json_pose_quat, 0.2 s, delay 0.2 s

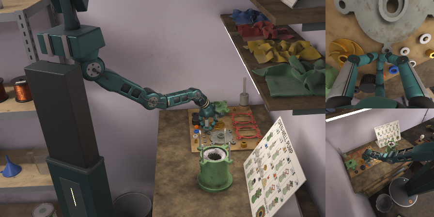R 565 -318 28, 1 0 -100, -73 69 -1, 7, tips 0 -14 152, 6 3 149, -13 7 152. Base. Camera -928 -946 1041, 75 46 -47, 48 -87 -8
{"arm": {"position": [0.565, -0.318, 0.028], "rotation": [0.004, -0.395, 0.919, -0.004], "gripper": 0.007, "thumb": [0.000, -0.014, 0.152], "index": [0.006, 0.003, 0.149], "middle": [-0.013, 0.007, 0.152]}, "base": [0.000, 0.000, 0.000]}

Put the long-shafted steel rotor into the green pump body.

{"arm": {"position": [0.563, -0.318, 0.022], "rotation": [0.003, -0.395, 0.919, 0.001], "gripper": 0.019, "thumb": [0.000, -0.015, 0.152], "index": [0.022, 0.013, 0.156], "middle": [-0.013, 0.008, 0.152]}}
